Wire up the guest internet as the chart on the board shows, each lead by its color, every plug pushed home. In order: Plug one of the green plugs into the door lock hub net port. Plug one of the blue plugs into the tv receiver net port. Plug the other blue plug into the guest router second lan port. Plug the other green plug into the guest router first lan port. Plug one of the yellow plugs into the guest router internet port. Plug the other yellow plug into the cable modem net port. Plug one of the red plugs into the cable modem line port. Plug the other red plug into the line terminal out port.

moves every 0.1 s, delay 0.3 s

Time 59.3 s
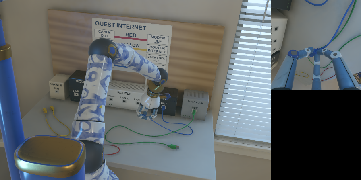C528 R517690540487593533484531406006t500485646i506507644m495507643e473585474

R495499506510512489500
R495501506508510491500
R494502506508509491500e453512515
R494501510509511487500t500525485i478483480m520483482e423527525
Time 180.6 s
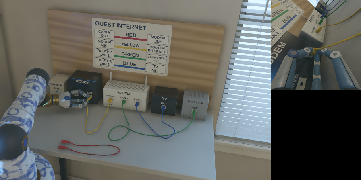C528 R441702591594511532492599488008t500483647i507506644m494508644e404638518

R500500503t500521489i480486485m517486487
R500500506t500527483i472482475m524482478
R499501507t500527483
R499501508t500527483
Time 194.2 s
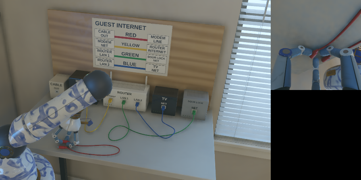C528 R428713510471595490495488401018t500483632i514509631m486509633e474608454

Rt500506496i493495496m509494493
Rt500512492i486490489m517489486
Rt500517489i481488484m521486480
Rm517486482
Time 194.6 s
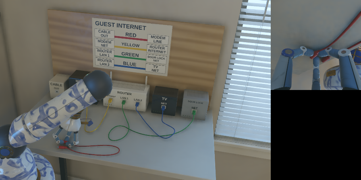C528 R428713510471595490495489401015t500484632i513509631m488508633e474608454

R500498500t500513492i487490489m511489488
R500496500t500511494i489491491m508489490
R500490500
R500484500
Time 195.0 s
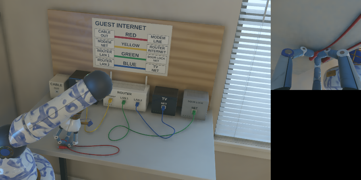C528 R428714510471595490495488401007t500486631i509508630m496508630e474608454

R500480500
R500479500
R500481500t500512493i488491490m510489489
R500486500t500513492i486489488m511488487
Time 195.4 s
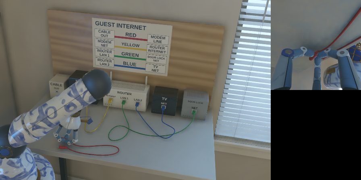C528 R428709510471595491495489401008t500486631i509508630m496508630e472605451

R500492500i487490489
Rt500511494i489491491m509489490
hold
hold
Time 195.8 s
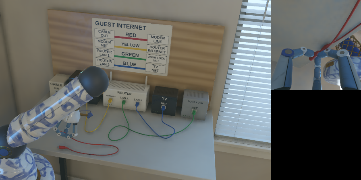C528 R428701510471595491495489401007t500486631i509508630m496508631e471602448

R499496502500503501500
R499492506500508501500
R498489512501514502500
R497487519502519503500
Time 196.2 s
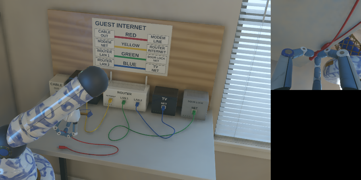C528 R428701510470595491493488401008t500486631i509508630m496508631e471602448

R495487529503525504500
R494490537504529505500
R493495543505531504500t500512492i488490489m510489488
R493499547506532504500t500513491i486489487m511488486
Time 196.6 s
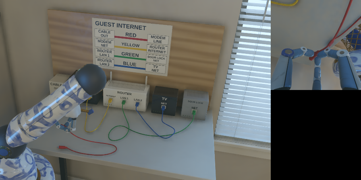C528 R426696519466594502467490406008t500486631i509508630m496508631e469599448

R492503550506532503500t500515490i484488485m513486484
R493506552506532502500t500516489i484488484m514486482
R493509554507532501500m514486483
R492512556507532500500
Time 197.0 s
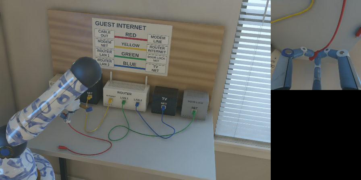C528 R423695539467591524429493430007t500486631i509508630m496508631e463596456

R493514558507531500500
R494514559507531499500
R496514557507530498500
R496512554506527497500
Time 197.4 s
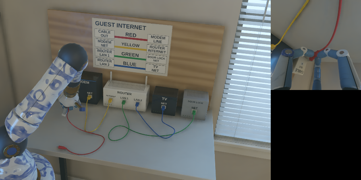C528 R421700563481588544405496468007t500486631i509508630m496508631e447592476

R498509545505522497500
R499507535504517497500
R500505523503511497500
R500503513502507497500
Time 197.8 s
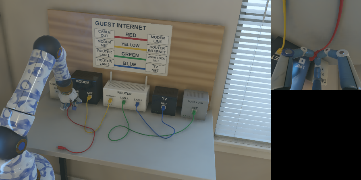C528 R420706586501585553400498506007t500486631i509507630m497508630e420595495

R501501506t500514491i486489487m512487485
Rt500511493i488491490m509488489
Ri489491491m508489490
hold
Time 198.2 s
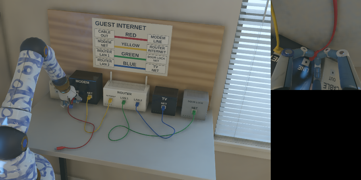C528 R420707593510583555401500517007t500486631i509507630m497508631e410599500

Rm508489489
R501499501
R502498503499500500500
R503498504498499500500
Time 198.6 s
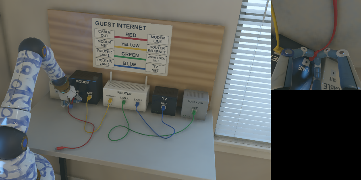C528 R421708593510583555402501517007t500486631i509507630m496508631e409599500

R504498504
R503497503499499500500
R503497504499499500500
R502499504
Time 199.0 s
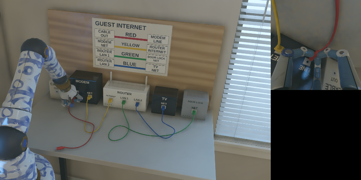C528 R422707594510584553401501517007t500486631i509507630m496508631e412600500

R501501503499500500500
R499500503
R499500502
R500500502
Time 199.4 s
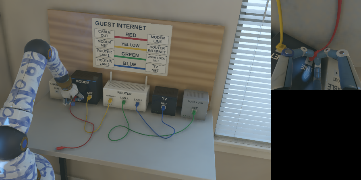C528 R423706596510585552401501516007t500486631i509508630m496508631e414601501

R500500503
R500500503
R500500503
R500500503
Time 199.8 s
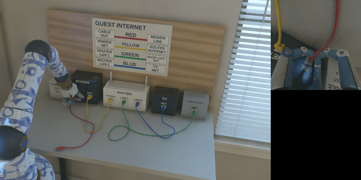C528 R422707597510585552401501516007t500486631i509508630m496508631e414602501

R500500500i489491489m509488488
Rt500512493i487490488m510487487
hold
hold
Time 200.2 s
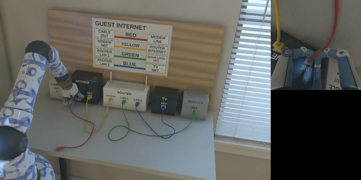C528 R422707597509585552401501516007t500486631i509507630m496508631e414602502

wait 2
R500499500501500500500i488491489m509487488
R501498500502500500500t500511494i489491490m508488489
R501497501503500499500
R501496501505500499500
R501495501506500499500t500512492i487490488m510487486
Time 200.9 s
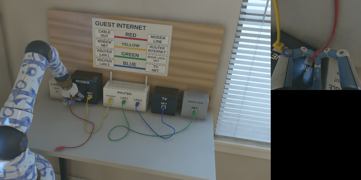C528 R422707597510584553401501516007t500486631i509507630m496508631e414602501

R501494502507500499500t500514490i485489486m511486484
R500494502507500498500t500516489i483489484m512485482
R500493503507500498500
R500492504506500499500m512485483
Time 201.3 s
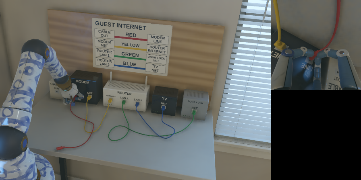C528 R423706597510580559401501516007t500486632i509507630m497508631e409601501

R500492505506500499500
hold
hold
hold
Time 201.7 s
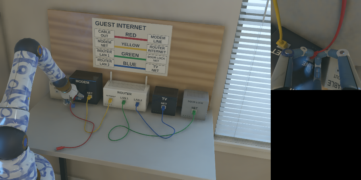C528 R423704598512575565401502516007t500486632i510507630m498508630e403600501

R500497506t500516488i482490485m510484484
R500497507
R500496508
R500496509m511486484
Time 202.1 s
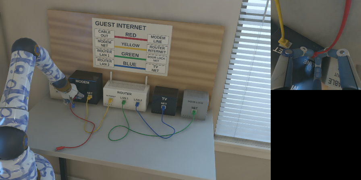C528 R423704598513574566401502517007t500485632i510506630m499508630e403600501

R500497510
R500497511
R500497511
hold
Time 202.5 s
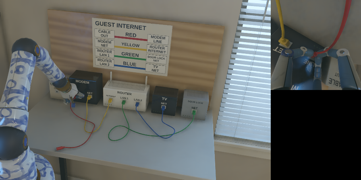C528 R423704598513574566401502517007t500485632i511506629m499508630e403600501

hold
hold
R501500508
R501501508
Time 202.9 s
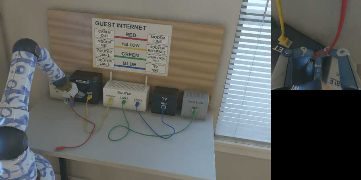C528 R423703599513574566401502517008t500485632i511506629m499508629e403601501

hold
R501501507
R500501505
R500500502
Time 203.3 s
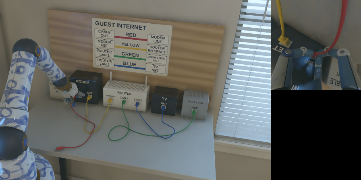C528 R423703600513574566401502517008t500486631i511506629m500508629e403601501

R499500501
R499501500
hold
R499500500
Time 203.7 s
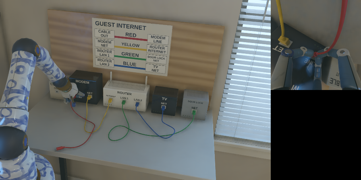C528 R423703599513573567401502517008t500485632i511506629m499508630e403600501

Rt500515490i484491488m509487486
Rt500514491i485491489m508487488
R500500500501500500500t500509495i490494494m506493493
Rt500503498i496498498m502497498
R499499499t500499500i501500500m499500500
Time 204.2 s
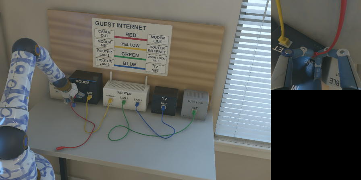C528 R423703599513573567401502516007t500485632i510506629m499509630e403600501

Ri501500500m499501500
R500499498t500499499i502501499m499501499
R500497496t500498499m498501499
R499494493t500495499i505503500m493503500
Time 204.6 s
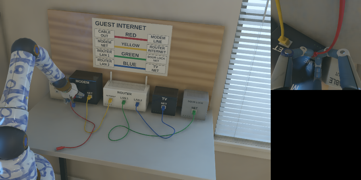C528 R423703599513573567401502516010t500484632i511507630m498509631e402600501

R498492490t500494500i508504502m487503502
R498491488t500497501i508504503m488502503
R498492490i506503503m491500502
R499494492i503501502
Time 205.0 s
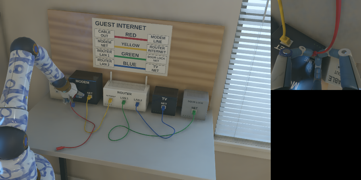C528 R423701597513573567401502516017t500480631i514509630m493511630e401597499

R500496496i499499500
Ri498499500
Rm499500500
hold
